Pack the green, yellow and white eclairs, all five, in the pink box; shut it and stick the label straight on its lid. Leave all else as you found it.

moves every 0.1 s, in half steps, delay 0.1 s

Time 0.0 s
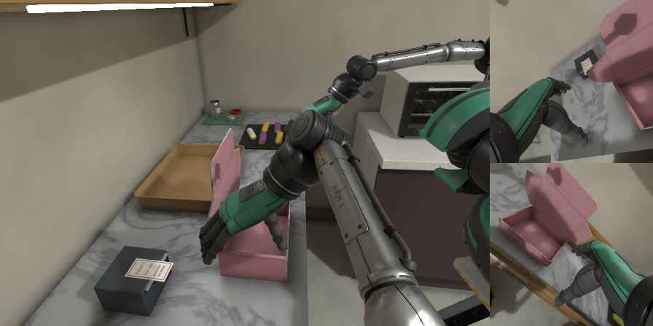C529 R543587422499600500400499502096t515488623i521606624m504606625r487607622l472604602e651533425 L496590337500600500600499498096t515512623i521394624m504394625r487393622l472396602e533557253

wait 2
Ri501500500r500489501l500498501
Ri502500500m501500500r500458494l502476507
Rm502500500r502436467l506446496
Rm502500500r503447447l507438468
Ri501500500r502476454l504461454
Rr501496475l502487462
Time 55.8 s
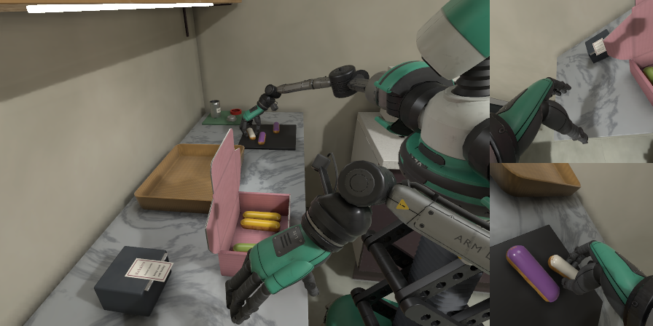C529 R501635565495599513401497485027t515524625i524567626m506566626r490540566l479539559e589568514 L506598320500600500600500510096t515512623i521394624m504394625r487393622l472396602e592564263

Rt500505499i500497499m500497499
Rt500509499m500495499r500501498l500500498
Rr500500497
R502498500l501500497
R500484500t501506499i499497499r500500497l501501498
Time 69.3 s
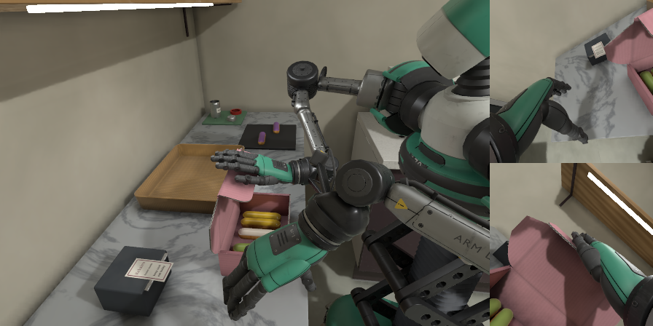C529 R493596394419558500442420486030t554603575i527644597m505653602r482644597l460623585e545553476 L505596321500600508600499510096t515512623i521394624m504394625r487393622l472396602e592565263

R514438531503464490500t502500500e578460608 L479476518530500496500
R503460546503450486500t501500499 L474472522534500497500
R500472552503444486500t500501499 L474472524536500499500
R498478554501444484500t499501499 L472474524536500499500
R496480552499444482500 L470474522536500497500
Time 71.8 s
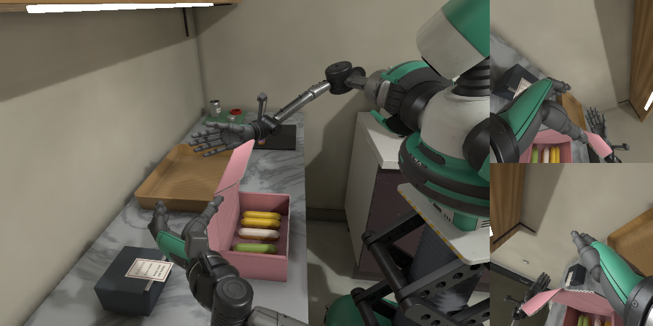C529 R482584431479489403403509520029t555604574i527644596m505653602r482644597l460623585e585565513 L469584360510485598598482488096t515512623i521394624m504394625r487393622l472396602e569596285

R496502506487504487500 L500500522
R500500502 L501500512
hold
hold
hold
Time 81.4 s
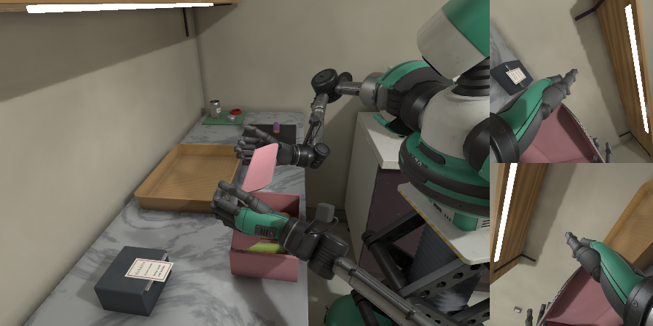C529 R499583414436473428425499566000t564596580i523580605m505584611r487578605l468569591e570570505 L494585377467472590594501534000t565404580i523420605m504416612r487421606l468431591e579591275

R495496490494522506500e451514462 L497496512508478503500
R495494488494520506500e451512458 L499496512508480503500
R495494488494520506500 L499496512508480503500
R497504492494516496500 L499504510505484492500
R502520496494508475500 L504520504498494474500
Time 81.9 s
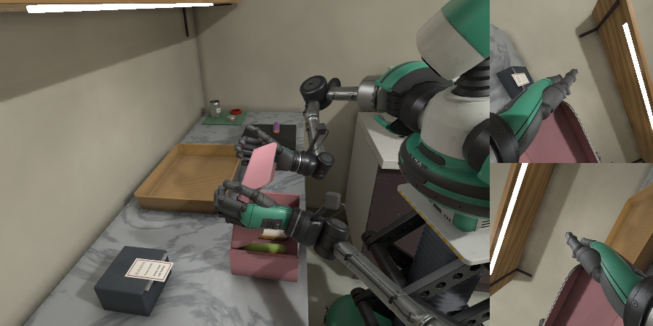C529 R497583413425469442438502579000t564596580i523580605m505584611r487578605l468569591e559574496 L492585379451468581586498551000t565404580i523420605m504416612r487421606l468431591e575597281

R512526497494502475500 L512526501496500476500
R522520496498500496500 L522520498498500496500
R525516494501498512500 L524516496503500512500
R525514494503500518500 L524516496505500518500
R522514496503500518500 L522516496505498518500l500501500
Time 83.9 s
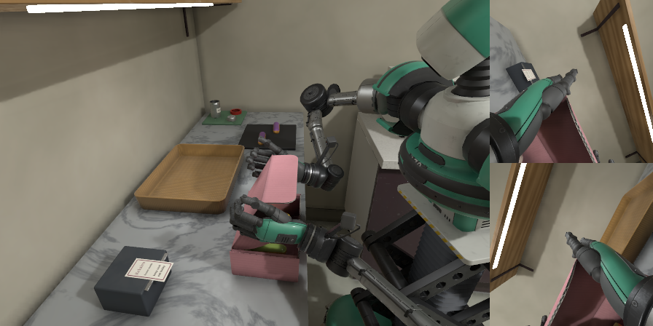C529 R506591411435466432428499570000t564596580i523580605m505584611r487578605l468569591e565578500 L501593378463465586591502540000t565404580i523420605m504416612r487421606l469431591e582598277

R510508505500478494500 L505506492500528496500
R506508500500488494500 L502508494498516496500l498502499
R504506500500494496500 L500508496496508494500
Rl499499499 L488508499491508483500
R502500500500498498500 L476508500488510475500
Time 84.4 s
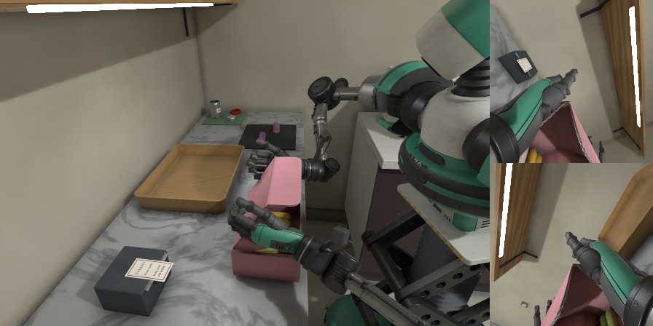C529 R508593412442468425421501561000t564596580i523580605m505584611r487578605l469570592e570576504 L501595377475470592597497525000t565404580i523420605m504416612r487421606l468432591e583593273

Rl499498499 L477502490491506481500l498501500
L482494475
L489482455l501499501
L495474439
L501476436
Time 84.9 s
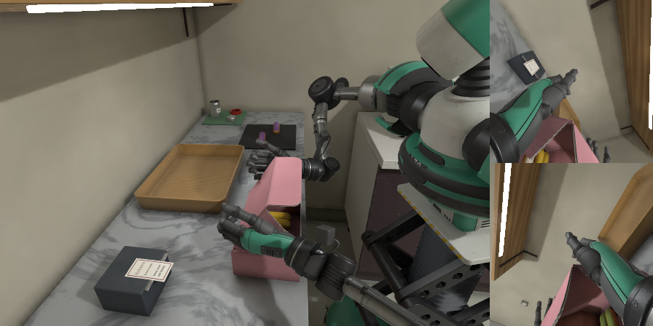C529 R508593412443468424420502560000t564596580i523580605m505584611r487578605l468569591e570576504 L497593369475476594597489523000t565404580i523420605m504416612r487421606l468432591e587586269

L504480442
L505488464
hold
Rl499498499
hold
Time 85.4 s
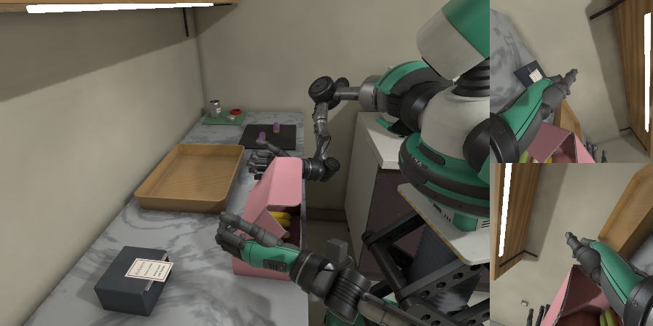C529 R508593412443468424420502560000t564596580i523580605m505584611r487578605l468569591e570576504 L497590360475476594597490523000t565404580i523420605m504416612r487421606l468432591e592582266

hold
Lt507509506i500497507m500499501r500501500
Lt511537524i500490516m501495505r501511497l501504499
Lt495569540i500481519m501488510r502527485l503515493
Lt458589539i501477511m502482512r503535473l508525482
Rl499499500 L500498500t446574522i500489504m501483508r502526468l509525476
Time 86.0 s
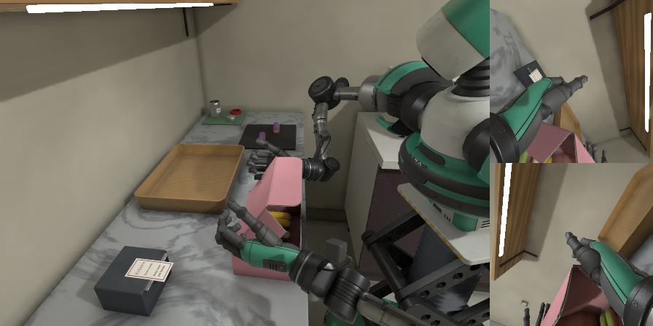C529 R508593412443468424420502560000t564596580i523580605m505584611r487578605l468568591e570576504 L497590360475476594597490523030t572450610i523403624m505408619r489440597l470441588e592582266

Lt456542507r501513476l509515479
Lt481522497i500501500r501504487l505504487
Lt491509498r500501494l502501493
Lt494505498i501494498l501500495
Ll500500498
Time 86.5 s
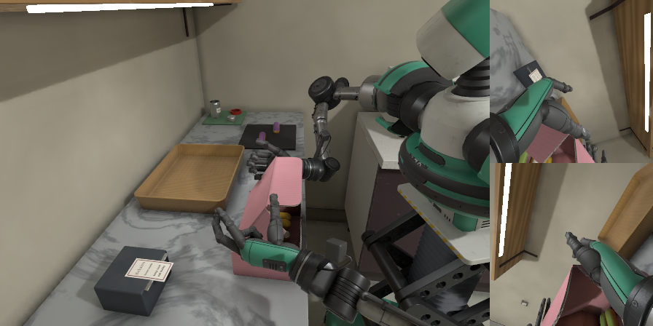C529 R508593412443469424420502560000t564596580i523580605m505584611r487578605l468568591e570576504 L497590361475475594597490523096t519512623i523399626m506394625r490460567l479461562e592582266

L500498502500502500500t497497501i500499500m500503500l500500498
L499492516496506500500t499491502i500507500m500509500
L497484534490512497500t499486501i500511500m500513500
L493470562482520497500t500487500i500510499m500513500
L490460581474526496500t500496501i500498500m500501500
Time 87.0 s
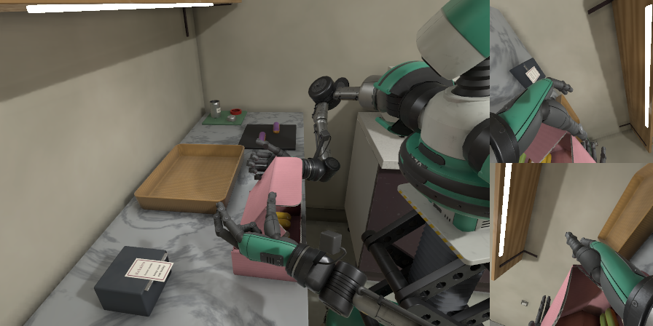C529 R508593412443469424420502560000t564596580i523580605m505584611r487578605l468568591e570576504 L497588366481481596598489517083t515503624i524407626m506404625r490460566l478461559e587583267

L496460584472528496500t501485500i500504501m500506500r500500498l501500498
L502464576472528496500t500507498i500502500m500502500r501500500l501500500
L505468571472526498500t500502498i500502499
L509470573466528497500t500505499i500498499m500501500r500500501l500500501
L515470573460532499500t500484500i500505501m500508500r499500499l500500499
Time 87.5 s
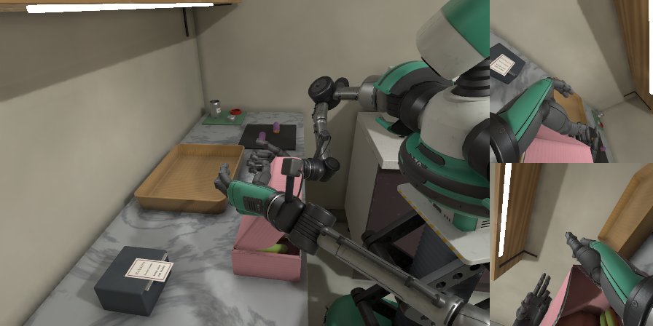C529 R508593412442468425420502560000t564596580i523580605m505584611r487578605l468568591e570576504 L498579388507506600599488494075t515499625i524409625m506410625r491460566l479461559e570563275

L517472567456530501500t500498500i500501500m500500501r499500500l500500501
L522480558454528503500t500490500i500507500m500504500r500500499l500500499
L523486546452526502500t500507499i500498499m500495500r500500501l500500501
L523492536452524504500
L524496524452522504500
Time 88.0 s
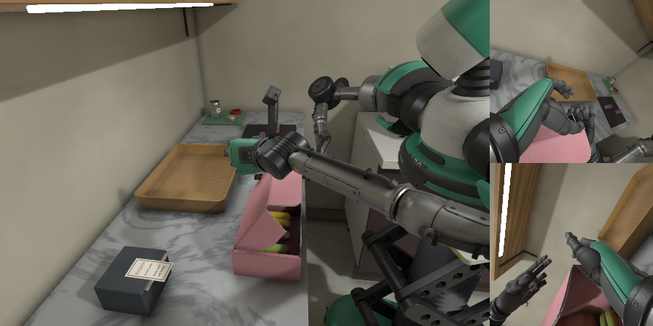C529 R508593412442468425420502560000t564596580i523580605m505584611r487578605l468568591e570576504 L504576403533546583594481473065t515492625i524412625m506412625r490460566l479461559e560542288

L523498516452518504500m500499500
L519500507449516506500
L518502497449514508500
L519502489449512508500e504440552
L517498483447510506500
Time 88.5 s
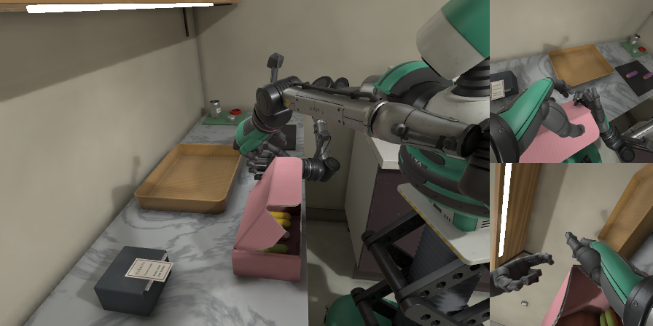C529 R508593412443468424420502560000t564596580i523580605m505584611r487578605l468568591e570576504 L510577404539579547591473469072t515496624i524410625m506410625r490460566l478461560e558527302

L514494475447506508500
L512496471447504508500
L512500469449502508500
L510508471455502507500e513464545
L505522482472502504500
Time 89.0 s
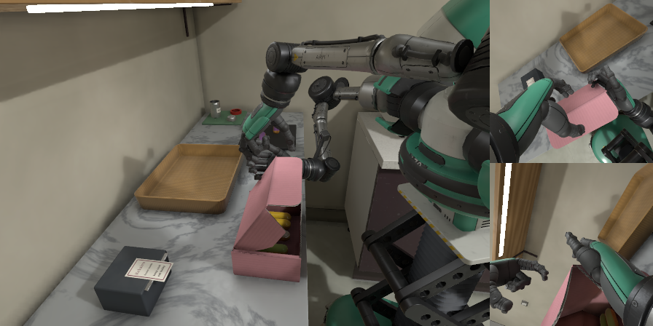C529 R508593412443468424420502560000t564596580i523580605m505584611r487578605l468568591e570575504 L513578395534594502592467480072t515496624i524410625m506410625r490460566l478461560e562516315

Rl499499499 L502532494
L502524496498500500500
hold
hold
hold
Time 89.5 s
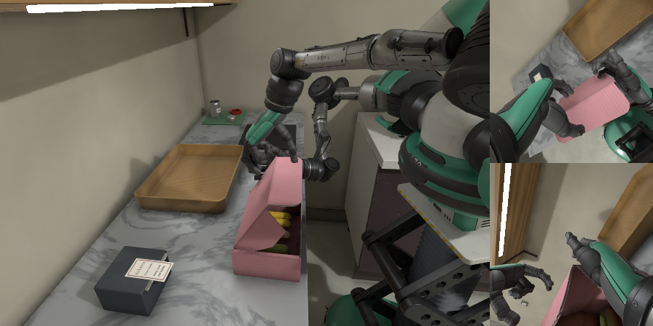C529 R508593411443469424420502560000t564596580i523580605m505584611r487578605l468568591e570575504 L514582393533594494593466483072t515496624i524410625m506410625r490460566l478461560e561516316

hold
Rl498499500 L500502500t500499500i500501500m500501500
L504518500
L508534501
L512546501500500504500
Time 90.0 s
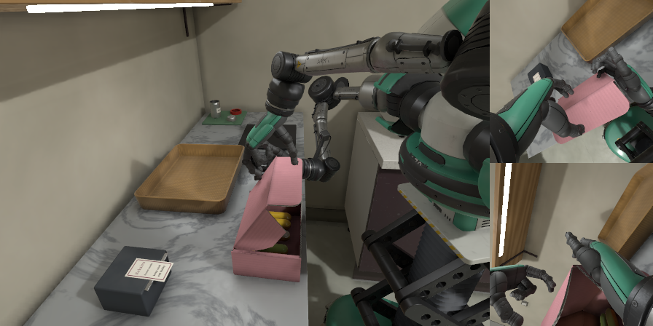C529 R508593412443468424420502560000t564596580i523580605m505584611r487578605l467568591e570575504 L515586393533594494593466483071t515496624i523411625m506410625r490460566l478461560e560517316

L514550501501502508500e502500496
L514540499503502514500e510490497
Rl498499500 L510524499504500520500
L506520498504498522500
L504526498502498522500
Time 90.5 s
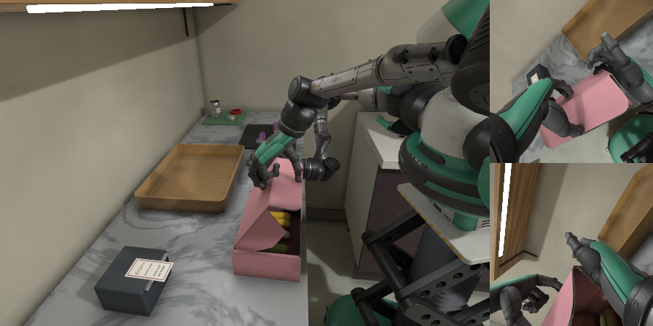C529 R508593412442469424420502560000t564596580i523580605m505584611r487578605l466568591e570575504 L517596393519598497596481482070t515496624i523411625m506410625r490460566l478461560e563514315

L496536500502500520500
Rl499500500 L488544501503500514500
Rl501501500 L482544503502500504500e487510519
Rl502501500 L480536504500500496500e481516519
L482524503t500495501
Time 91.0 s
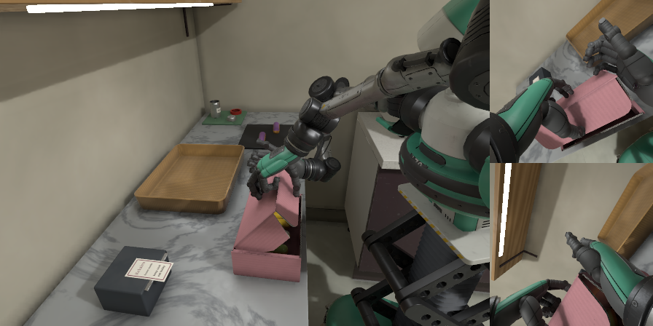C529 R508593411442469425420502560000t564596580i523580605m505584611r487578605l466568591e570576504 L514606394510599498598489481074t515500624i523411625m506411625r490460566l478461560e561515319

Rl502500500 Lt500494501
Rl501500500
Lt500493501
L498502500500500502500t500493501
L504508498501500510500
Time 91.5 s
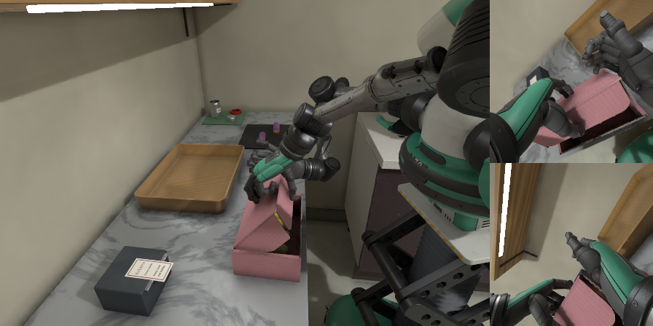C529 R508593412442468425420502560000t564596580i523580605m505584611r487578605l468568591e570575504 L513607394511599498598489481072t515498625i523411625m506411625r490460566l478461560e560516319

L510516497503500518500t500493500e504496500
L514522495504500526500e496506494
L516528495506500533500
L516530495505498535500
L514530497505498535500e475526510
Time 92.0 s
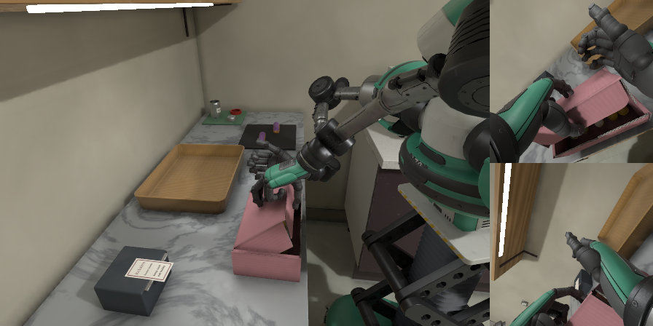C529 R508593412442468425420502560000t564596580i523580605m505584611r487578605l468568591e570576504 L516612393487599502597514481070t515496624i523411625m506411625r490460566l478461560e560516320

L510528497506500531500e466544499
L508524499506500527500e464548493
Lr501500500e478532496
L498504500502500506500
hold
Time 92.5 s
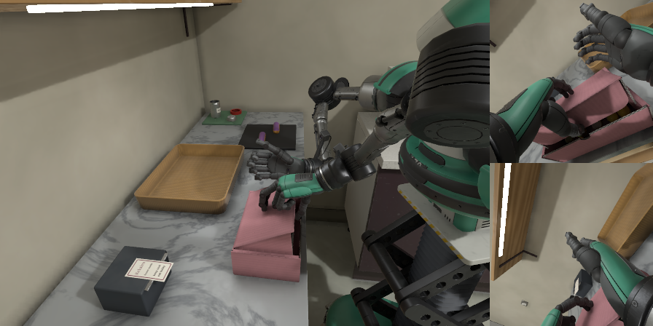C529 R508593411442469425420502560000t564596580i523580605m505584611r487578605l468568591e570576504 L518617393469595506593531482070t515495624i523411625m506411625r491460566l479461560e554524320

hold
L502500498498498494500t499498501i500498501m500498500
L504498496499498488500t499504501i500492500m500492500
L506496496497500482500t499509501i500490500m500489500r499501500
L506496496496500478500t499509500i500491500m500490500
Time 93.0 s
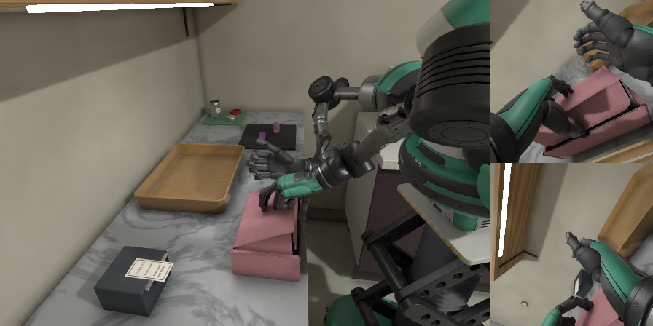C529 R508593412442468425420502560000t564596580i523580605m505584611r487578605l468568591e570576504 L519617392477597504596523482083t515502625i524404625m506404625r491460566l479461560e555523318

L506496498496500478500t500506499i500496500m500495500
L506498500496500478500m500499500e508488497
L508508501497500482500t501501500m500501500
L512520499499500488500m500503500
L512528499i500503501
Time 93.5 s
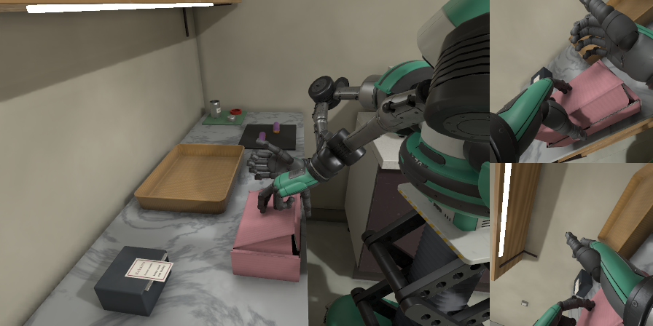C529 R508593412442468425420502560000t564596580i523580605m505584611r487578605l468568591e570575504 L521617392493600501598507482096t515507624i524397625m506396625r490460566l478461560e556522316

L508528499i500504501m500505501
L506524498m501506501
L504518498m501507501
L504512500i500502500
L504508500m501507501
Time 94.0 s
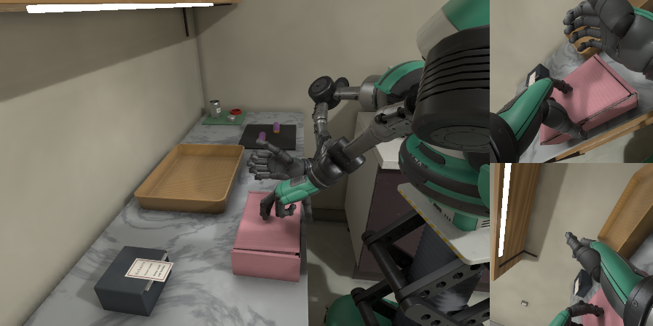C529 R508593412442469425420502560000t564596580i523580605m505584611r487578605l468568591e570575504 L522622392494600501598506482093t515507625i523401626m506397625r490460566l478461560e554524317

Lm500507501
Lm500508501
Li500499500
L504508500m500508502
L504510498i500499500m500509502
L502510498i500499500
L502508498
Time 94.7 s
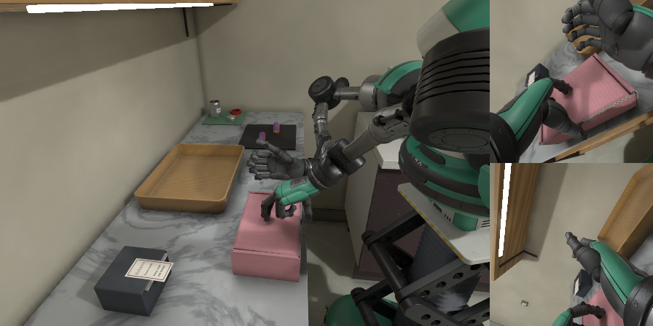C529 R508593412442468425420502560000t564596580i523580605m505584611r487578605l468568591e570575504 L522622392494600501598507482092t515507625i524400625m506401626r490460566l478461560e554525317

hold
hold
R497498512500502500500 L504488498t500496500i500506500m500507500e510486499
R496496524500504500500 L500466496500500498500t500490500i500512500m500511500
R495494534500506500500 L477442482501500508500t500490500i500512500m500504499
R493492542500506500500 L453434462503500518500t500491500i500504500m500504500
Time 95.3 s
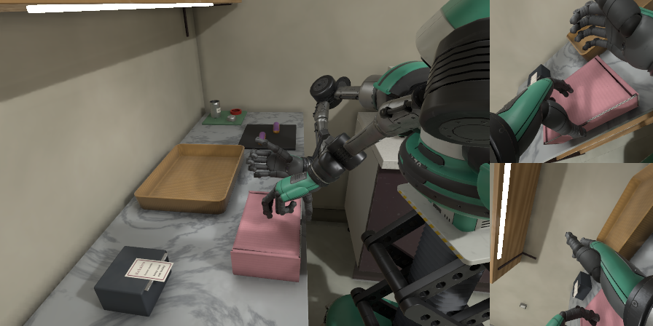C529 R507592416440468426422502562000t564596580i523580605m505584611r487578605l468568591e574575507 L520615390492600502598509482074t515498625i524410625m506410626r490460566l478461560e558521314

R492492548500508500500 L428446444506500527500t500498500i500503500m500503500
R490492551500508500500 L413464433507500535500t500498500m500503500e514536419
R490492553500508500500 L405478429507500537500t500498500i500503500r500499499l500500499e503580402
R490492555500508500500 L403484425507500539500t500501500i500501500r500499500l501500500e505600404
R490492555500508500500 L402490422507500541500t500499500i500502500m500502500e512602417
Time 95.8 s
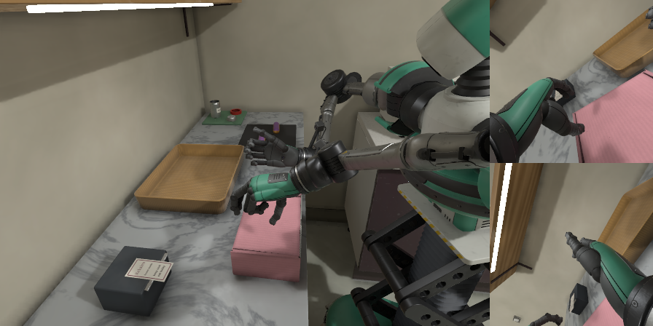C529 R504590431435469431426502568000t564596580i523580605m505584611r487578605l468568591e585571513 L496605373462592508591538483067t515494625i523413625m506412625r490460566l478461559e562534291

R490490555500508500500 L403496425507500541500t500491500i500505500m500506499r500500498l500500498
R492492552500508500500 L407502429507500539500t500501500i501500500m500501500r500501500l500499500
R493492546500508500500 L411504433505500536500t500493500i500502500m500503500r500500499l500500499e511578467
R493494536500506500500 L432508447504500526500t500504499i500496500m500496500r500500501l500500501
R494496528500504500500 L457506465505500518500
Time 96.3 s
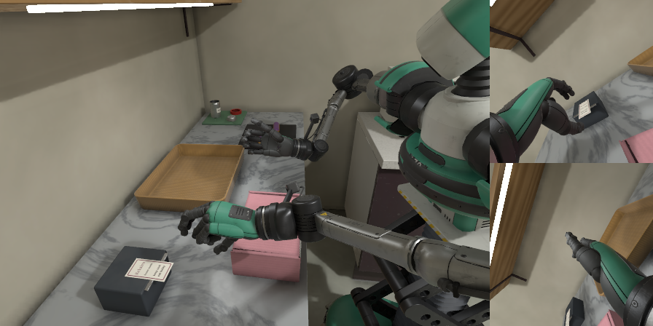C529 R502588444431469435431502572000t564596580i523580605m505584611r487578605l468568591e596569515 L471605355436575512574566485059t515490625i524415625m506416625r490460565l479461559e565554279

R499498516 L479502484m500497500
L494500498502500504500i500499500
hold
R500500500
L500500500
hold
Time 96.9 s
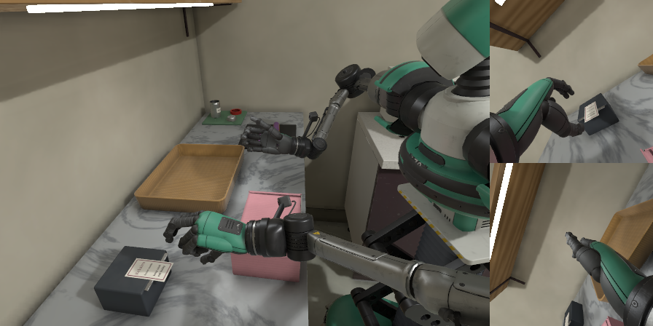C529 R502588446430469436432502573000t564596580i523580605m505584611r487578605l468568591e597569516 L468606353432572513571569486066t515494624i524413626m506413625r490460566l478461559e565556279

Li500499500m500501500
Lt500504501i498494501m499511498
Lt500511501i495492501m499534480
Lt500511501i493486499m499540462
Lt500513498i494488497m500530457
Lt500509498m500511471
Li498497499m501503489
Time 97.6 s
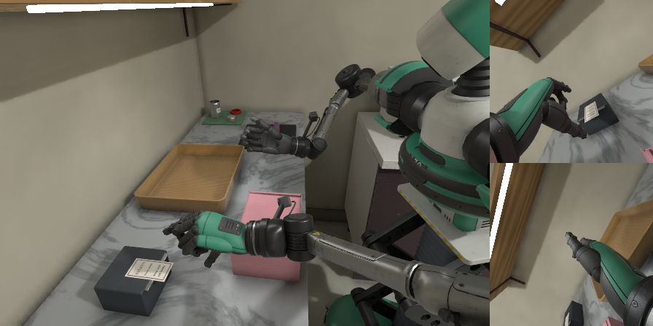C529 R502588446430469436432502573000t564596580i523580605m505584611r487578605l468568591e597569516 L468606353432572513571569486067t515508624i517397625m505455585r490460566l478461559e565556279

Lm501501494
Lm501501496
L498500500t500497501i500503501
L488510503t500496501i500505501
L476524504m500500499
